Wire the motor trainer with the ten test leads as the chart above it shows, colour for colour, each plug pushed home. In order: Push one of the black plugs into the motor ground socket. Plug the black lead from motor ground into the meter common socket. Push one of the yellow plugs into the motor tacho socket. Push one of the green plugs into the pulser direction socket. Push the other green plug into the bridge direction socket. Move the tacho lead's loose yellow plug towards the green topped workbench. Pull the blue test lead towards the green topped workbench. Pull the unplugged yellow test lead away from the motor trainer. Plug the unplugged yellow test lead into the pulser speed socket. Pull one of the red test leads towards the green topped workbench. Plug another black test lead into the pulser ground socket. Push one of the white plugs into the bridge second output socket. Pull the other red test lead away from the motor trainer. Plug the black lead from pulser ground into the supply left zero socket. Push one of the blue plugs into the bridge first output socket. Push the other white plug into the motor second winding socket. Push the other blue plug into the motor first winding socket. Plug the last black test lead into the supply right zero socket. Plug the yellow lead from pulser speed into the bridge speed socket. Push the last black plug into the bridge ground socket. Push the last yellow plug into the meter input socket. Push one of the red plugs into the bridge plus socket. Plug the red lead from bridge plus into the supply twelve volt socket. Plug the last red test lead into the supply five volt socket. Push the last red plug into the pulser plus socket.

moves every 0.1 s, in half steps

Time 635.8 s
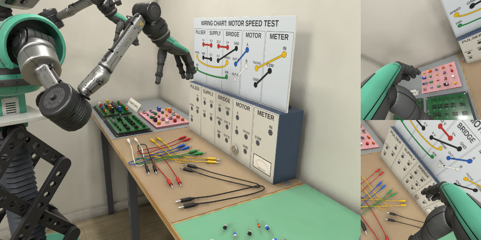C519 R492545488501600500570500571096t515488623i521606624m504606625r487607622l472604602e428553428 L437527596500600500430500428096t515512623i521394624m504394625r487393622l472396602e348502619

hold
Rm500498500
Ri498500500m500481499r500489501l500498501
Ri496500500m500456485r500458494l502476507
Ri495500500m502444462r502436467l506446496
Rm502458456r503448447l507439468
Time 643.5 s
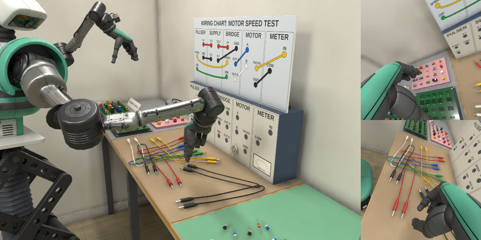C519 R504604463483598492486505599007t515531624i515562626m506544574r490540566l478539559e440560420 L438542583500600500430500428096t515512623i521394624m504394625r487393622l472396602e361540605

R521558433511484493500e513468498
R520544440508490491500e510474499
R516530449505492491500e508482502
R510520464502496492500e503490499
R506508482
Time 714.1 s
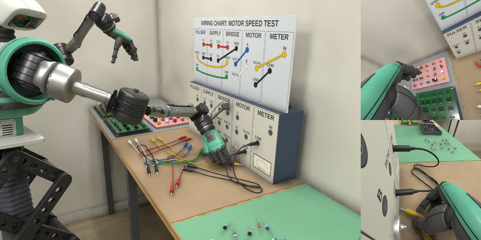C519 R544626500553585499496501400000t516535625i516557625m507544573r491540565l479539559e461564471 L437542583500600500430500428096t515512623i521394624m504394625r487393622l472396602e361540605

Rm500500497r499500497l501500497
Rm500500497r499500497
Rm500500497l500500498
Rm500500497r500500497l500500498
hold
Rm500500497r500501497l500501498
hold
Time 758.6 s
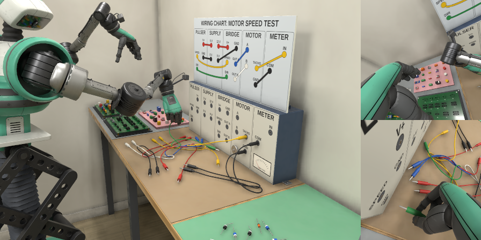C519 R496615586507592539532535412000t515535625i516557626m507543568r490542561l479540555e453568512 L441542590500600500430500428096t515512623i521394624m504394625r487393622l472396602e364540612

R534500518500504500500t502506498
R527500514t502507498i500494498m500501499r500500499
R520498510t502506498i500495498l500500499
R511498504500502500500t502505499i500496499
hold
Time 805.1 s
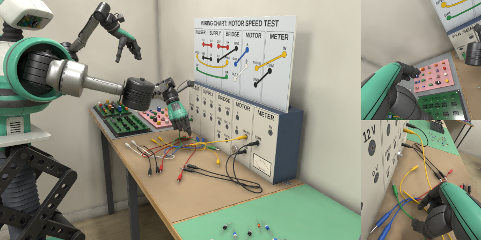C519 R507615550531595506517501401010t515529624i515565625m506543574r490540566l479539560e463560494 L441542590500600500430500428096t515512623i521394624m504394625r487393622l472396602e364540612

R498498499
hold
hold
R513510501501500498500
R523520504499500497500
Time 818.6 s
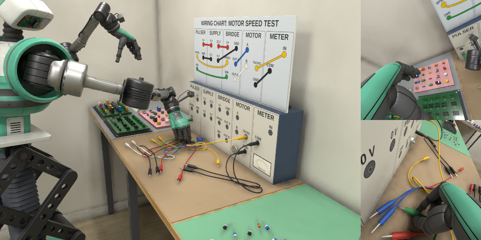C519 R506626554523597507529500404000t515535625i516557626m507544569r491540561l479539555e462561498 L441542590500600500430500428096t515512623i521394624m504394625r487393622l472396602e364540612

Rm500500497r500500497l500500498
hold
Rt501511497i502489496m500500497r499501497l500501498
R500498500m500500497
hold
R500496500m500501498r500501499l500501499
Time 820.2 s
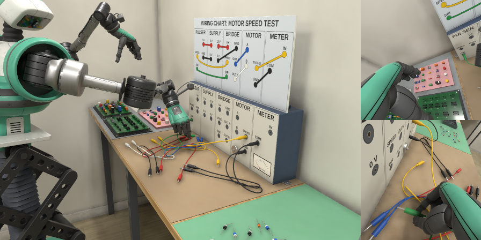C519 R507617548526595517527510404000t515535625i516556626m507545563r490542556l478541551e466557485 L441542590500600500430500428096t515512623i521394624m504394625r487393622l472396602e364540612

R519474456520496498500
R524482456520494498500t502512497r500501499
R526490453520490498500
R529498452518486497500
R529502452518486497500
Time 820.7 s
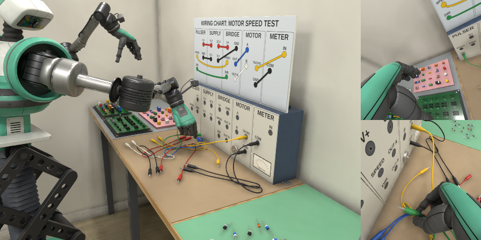C519 R513613537526590535534525410000t515535625i516556626m507545563r490543556l478541551e466553465 L441542590500600500430500428096t515512623i521394624m504394625r487393622l472396602e364540612

R527504455516486496500
R524504460516488496500
R515502474511492497500
hold
hold
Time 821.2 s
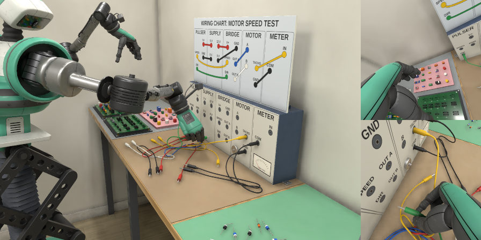C519 R518614529525585547543533416000t515535625i516556626m507545563r490543556l478541551e463551452 L441542590500600500430500428096t515512623i521394624m504394625r487393622l472396602e364540612

hold
R516500508501504498500
R531502514502508497500
R538502518502508497500e509504531
R534502518
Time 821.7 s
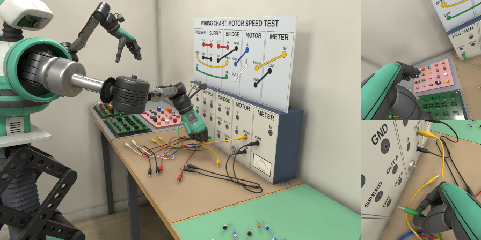C519 R522614531527584546540534415000t515535625i516556626m507545563r490543556l478541551e464552457 L440542590500600500430500428096t515512623i521394624m504394625r487393622l472396602e364540612

R527500514501502498500
R518500509
R511498504
hold
Rt503512496
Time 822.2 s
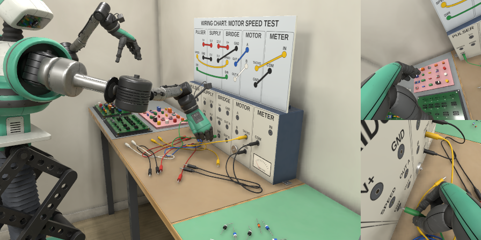C519 R527615534529584546539534415000t515535625i516556626m507545563r490543556l478541551e465552460 L441542590500600500430500428096t515512623i521394624m504394625r487393622l472396602e364540612

hold
Rt503514495i502488496r499500500
R500500500500504500500t503521492i503481492m500500501
R500498500499506502500t503523491i504478491
R502498501498508503500
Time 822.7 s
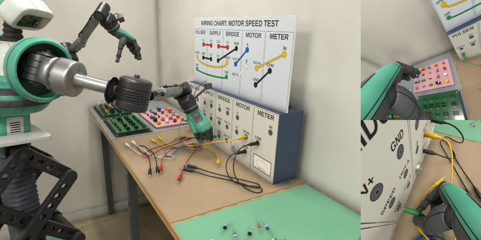C519 R527615534529584546537534414000t515537624i516556626m507545563r490543556l478541551e465553461 L440542590500600500430500428096t515512623i521394624m504394625r487393622l472396602e364540612

R502498504500508504500t504523491m500500499
R504500505
R507500504500502500500
R510498503
R511498504
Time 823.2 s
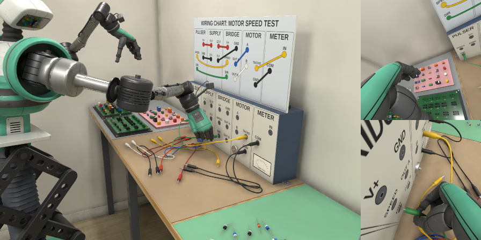C519 R528615534529585544533534412000t514537624i516556626m507545563r489543556l478541551e465553463 L440542590500600500430500428096t515512623i521394624m504394625r487393622l472396602e364540612

R512498507
R510500506
R507502504
R503502502
R502502504
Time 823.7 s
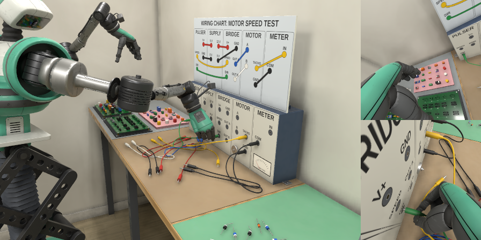C519 R530615535530585544533534412000t514537624i516556626m507545563r489543556l478541551e466553465 L440542590500600500430500428096t515512623i521394624m504394625r487393622l472396602e364540612

hold
hold
hold
Rt504517494i503483493
R503498499499496502500t501506498i501494498
R501496498496490507500t500499500i500501500
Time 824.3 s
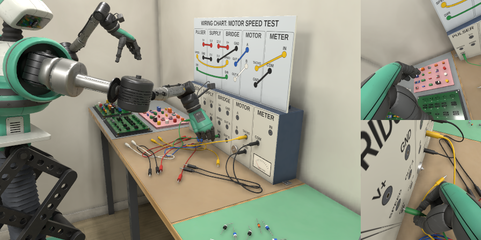C519 R529615535529585544534534412000t514537624i516556626m507545563r489543556l478541551e466553465 L440542590500600500430500428096t515512623i521394624m504394625r487393622l472396602e364540612

R499496497495484513500t500499500i500501500
R495496497492478516500t500498500i500501500
R493496496492476516500t500498500i500502500
R494496494494480515500t500496500i500503500
R496498495496486511500t500498500
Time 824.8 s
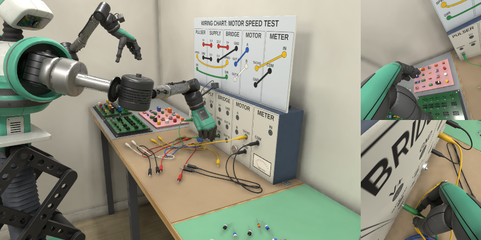C519 R528614534510590542544534417004t514533625i516559626m507545563r489543556l478541551e466552465 L441542590500600500430500428096t515512623i521394624m504394625r487393622l472396602e364540612

Rm500499505r500498503l500499502
R498500499499498502500i500501499m500499504r501497504l501498505
Rt501501500m500499508r500499505l500499504
Rr500499503
R500498500t501503500i500497500m499500507r500500506l500499504
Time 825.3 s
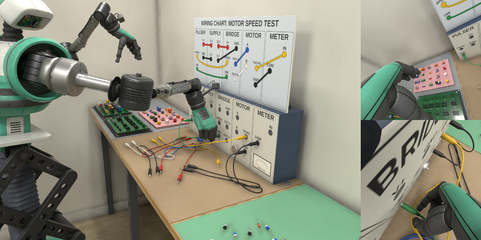C519 R527615534507591542546534418004t515533625i516561625m507543570r490541561l478540556e466552465 L441542590500600500430500428096t515512623i521394624m504394625r487393622l472396602e364540612

Rt500505500i500496500l501499504
Rt500505500i500495500r500500504
Rt500505500i500495500m500500501
Rt500505500i500495500
Rt500500499
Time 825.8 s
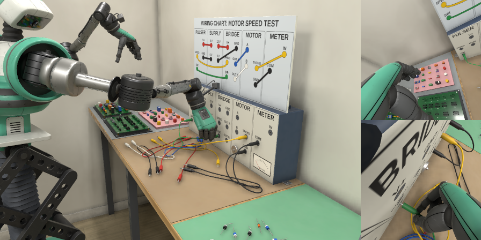C519 R527614534507591542546534418000t515538625i516557626m506543574r490540566l479539560e466552465 L441542590500600500430500428096t515512623i521394624m504394625r487393622l472396602e364540612

Rt501511496i502490496m500500499r500500499l500500499
Rt503521491i504480491m500500497r500500497l500500497
Rt504530486i506472485l501500497
Rt503529487m500500497r500500497
R502498501i505474487m500500497r500500497l501501497
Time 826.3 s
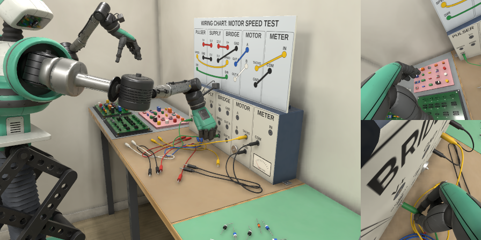C519 R527615534507591542546534418000t515541623i516553625m506543571r490540563l479539557e466552465 L440542590500600500430500428096t515512623i521394624m504394625r487393622l472396602e364540612

R505498503m500500497
R509496505m500500497r500500497
R512494507m500500497r500501497l500500498
R515492509
R519490511m500500497r500501497l500500498
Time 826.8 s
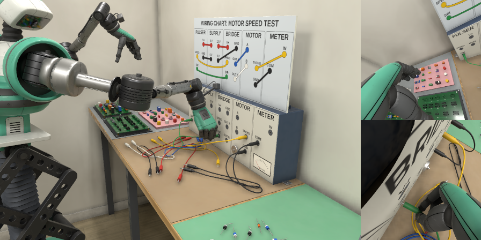C519 R528615535506591541545534418000t513544623i517552625m506544567r490541559l479540553e466553467 L440542590500600500430500428096t515512623i521394624m504394625r487393622l472396602e364540612

R521488512
R522488513t506523489m500500497r500501498l500501499
R523488516
hold
Rm500501499r499501499l500501499
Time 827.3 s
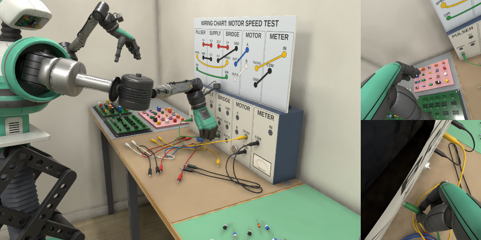C519 R528615535506591540544534417000t512545622i516553625m506544563r490542556l478541551e466553469 L440542589501600500430501428096t515512623i521394624m504394625r487393622l472396602e364540612

hold
R524488514502498497500
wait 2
Rt507526486i506471483r500501500
R525490517t508529484i507468481
R526492518
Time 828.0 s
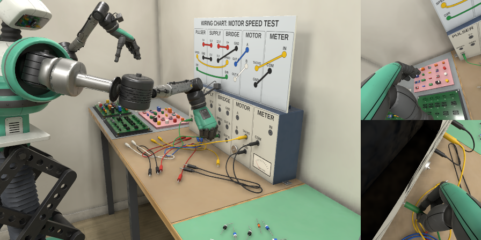C519 R528615535505592540544533417000t511545622i516553625m506545563r490543556l478542551e466553469 L440542589501600500430501428096t515512623i521394624m504394625r487393622l472396602e364540612

Rt508529484i507468481
hold
hold
R526490518
R528488519
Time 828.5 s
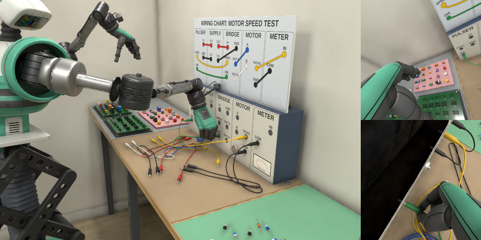C519 R528615535505592540544533417000t511546622i516553625m506545563r490543556l478542551e466553470 L440542589501600500430501428096t515512623i521394624m504394625r487393622l472396602e364540612

R527488521
R529486522
hold
hold
R521488515t508527485
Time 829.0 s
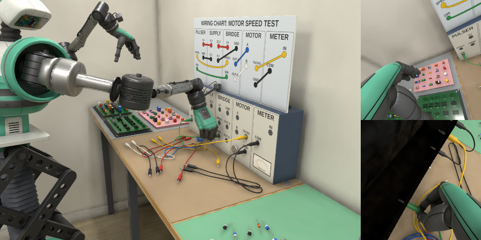C519 R528616536505592539544533416000t511547621i516553625m506545563r490543556l478542551e466553470 L439542589501600500430501428096t515512623i521394624m504394625r487393622l472396602e364540612

R514488508t507518491i505476488m500500502r500499502l500499501
R511490504t505499499i501495496m500500504r500499504l501499503
R508488502t504486502i499508500m500498508r500496507l501498507
R504486500t504484503i499510501m500499508r500498508l501499505e502488489
R498482496t503485503i499509501
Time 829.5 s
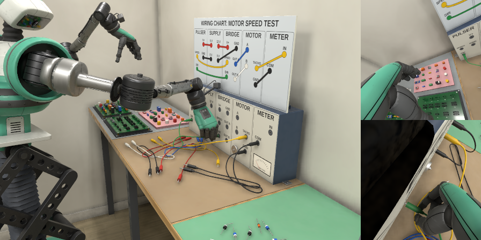C519 R529614536507591541545534418001t515536623i515562625m506543571r490540563l479540557e467552468 L441542590500600500431500428096t515512623i521394624m504394625r487393622l472396602e364540612

R488478488t500493501l500500502
R484472484t499499500m500500502
R486474485t499501500i500499500r500500501l500500502
R487484490i500498500
R493492496
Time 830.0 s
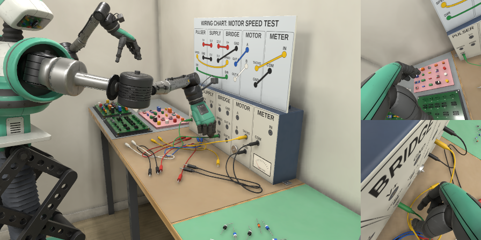C519 R526609533507591541546534418008t515530624i515564626m506543574r490540566l478540559e466550462 L440542590500600500430500428096t515512623i521394624m504394625r487393622l472396602e364540612

Rl501499501
hold
hold
R511508502t500501500i500499500
R520520505t501506499i501494499m500500499r500500499l500500499
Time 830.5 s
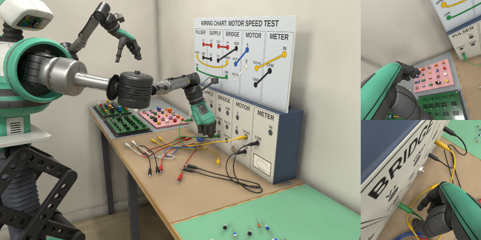C519 R527610533506591541546534418007t515531625i515563626m506543574r490540566l479539560e466550463 L440542590500600500430500428096t515512623i521394624m504394625r487393622l472396602e364540612

R514528508t500502500i500498500m499500500
R502526508m500500501
R497516505m500500501
Rl500500501
Rr500500501
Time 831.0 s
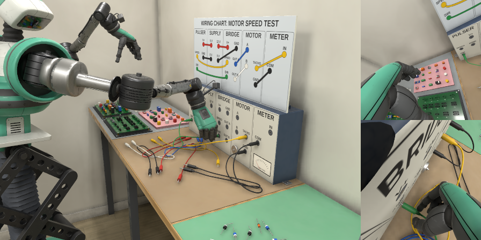C519 R528614534506591541546534418004t515533625i516561626m506543575r490540566l479539559e466552465 L441542590500600500430500428096t515512623i521394624m504394625r487393622l472396602e364540612

R500500500
Rt500503500i500497500
Rt500506500i501495500
Ri501494500
Rt500505500i501494500
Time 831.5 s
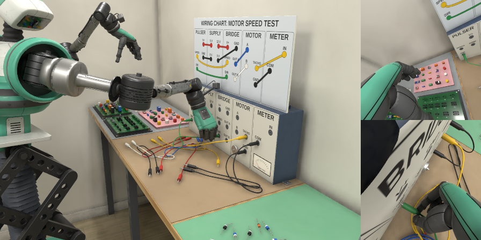C519 R528615534506591541546534418000t515538625i516556626m506543575r490540566l478539560e466552465 L441542590500600500430500428096t515512623i521394624m504394625r487393622l472396602e364540612

Rt500505500i500494500
Rt500501499i500496499
Rt501509497i502490496m500500498r500500498l500500498
Rt501519493i503482493m500500497r500500497l501500497
Rt502522493i504482493m500500497
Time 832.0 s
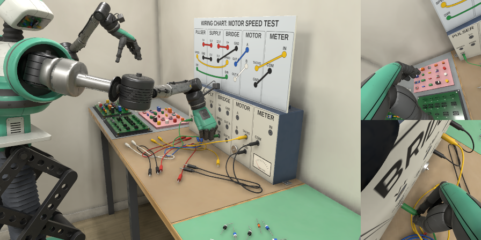C519 R528615534506591541546534418000t515537625i517551625m506543572r490540564l479539558e466552465 L441542590500600500430500428096t515512623i521394624m504394625r487393622l472396602e364540612

Rt502523492i504482492m500500497r500500497l501501497
Rt502526491i504479491m500500497r500500497
R504496505t503529489i505476489m500500497l501501498
R509496505i505475488m500500497r500500497l500500498
R512496507t504530487i506472486m500500497l500500498
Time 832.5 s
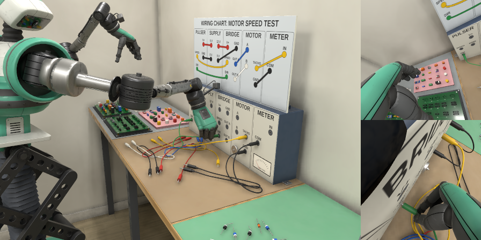C519 R528615534506591541546534418000t514540625i516552626m506544568r490540561l479540555e466552466 L440542590500600500430500428096t515512623i521394624m504394625r487393622l472396602e364540612

R514496511t504532485i506469484m500500497r500501497l500500498
R515494514m500500497r500501497l500501498
R519494516m500500497l500501498
R520494517m500501498r500501498
R520492517
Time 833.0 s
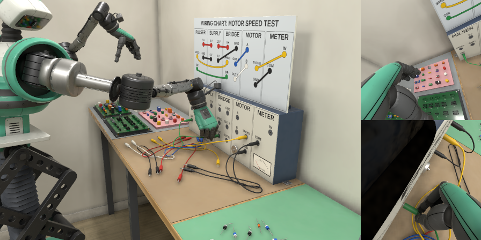C519 R529615535506591540545533417000t512541625i516553626m506544564r490541557l478541552e466553468 L440542589501600500430501428096t515512623i521394624m504394625r487393622l472396602e364540612

Rm500501499r499501499l500501499
R515490514
hold
Rr500502499
R513490513i506469484r500501500
R507492509t505521491i504477490m500500502r500500501l500499501
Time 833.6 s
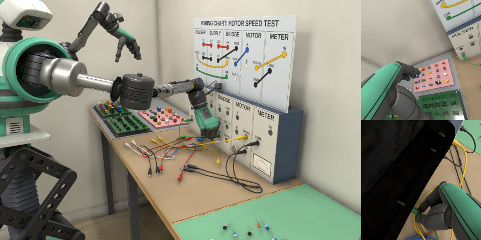C519 R529615535506592540545533417000t512541625i516553626m506545563r490543556l478542551e467553469 L440542589501600500430501428096t515512623i521394624m504394625r487393622l472396602e364540612

R501492503t504504497i501495497m500500506r500498506l501499503
R497492498t503491500i499508500m500497509r500497506l501498507
R493492496t502489500i499509499m500498508r500499508l501499505
R491490492t501488501i499509499m500500506l500499502
R488488488t500494500m500500502l500500502
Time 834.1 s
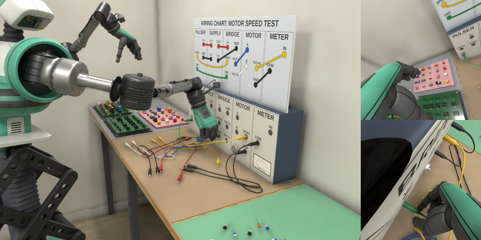C519 R528614535507591541546534418003t515534624i515561626m506543572r490540564l479540557e466552466 L441542590500600500431500428096t515512623i521394624m504394625r487393622l472396602e364540612

R488482486t500499500i500502500m500501501
R485474482i500499500r500500501
R470470484l500500501
R455468485498496499500i500499500
R451474480493484500500
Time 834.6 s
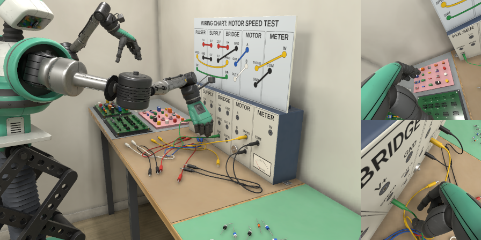C519 R523608531507591541546534418008t515531624i515563625m506544574r490540566l478540559e465550459 L441542590500600500430500428096t515512623i521394624m504394625r487393622l472396602e364540612

R459482471488472500500l501500501
R470494461487466499500
R479504453486466496500
R487508448486466496500
R488508446486466496500
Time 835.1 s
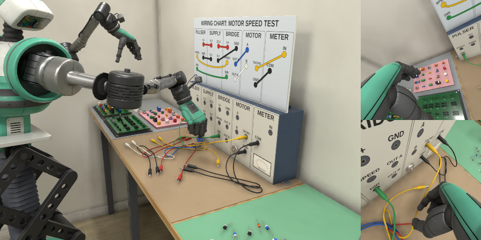C519 R514606522500595532566524429008t515531624i515563625m506544574r490540566l479540560e461546447 L441542590500600500430500428096t515512623i521394624m504394625r487393622l472396602e364540612

R488508446487466495500
R490510447486466492500
R493516449486466492500
R499522451489466491500
R506528455489466491500
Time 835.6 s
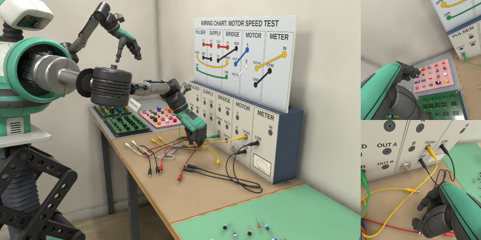C519 R512609508498598519586512450008t515531624i515563625m506544574r490540566l479540560e455542435 L440542590500600500430500428096t515512623i521394624m504394625r487393622l472396602e364540612

R511532458490466489500
R517532464490466489500
R528530468493468489500
R544524473495478492500
R557518478497488493500
